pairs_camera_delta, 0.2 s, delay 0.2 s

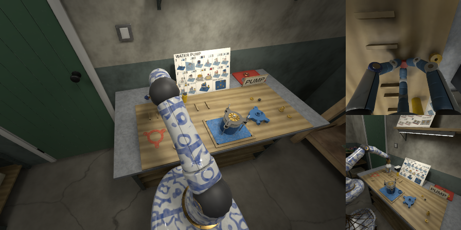R -70 -45 920, 0 63 77, 31 -74 60, 14, tips 0 -14 146, 14 8 146, -13 7 146. Base. Camera 703, 0 -64 -77

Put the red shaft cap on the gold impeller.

position x=+29 y=-22 z=-44 grip=-13 thumb thumb_x=+0 thumb_y=+7 thumb_z=-4 index index_x=-10 index_y=-5 index_z=-6 middle middle_x=+10 middle_y=-6 middle_z=-5 | base forward=+0 left=+0 turn_left=+0.0
